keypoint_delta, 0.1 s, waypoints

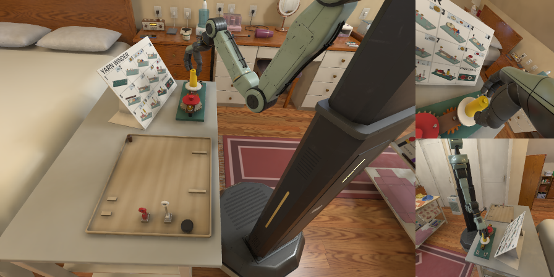R -49 471 976, -2 100 1, -62 -2 78, 50, tips 20 22 148, 31 91 150, 8 91 149, -13 49 80. Base. Camera 630, 4 70 71, 100 -5 0

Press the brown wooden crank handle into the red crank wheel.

R491464489497500507507501493t500504500i500495500m501496500r500500500 B500500500
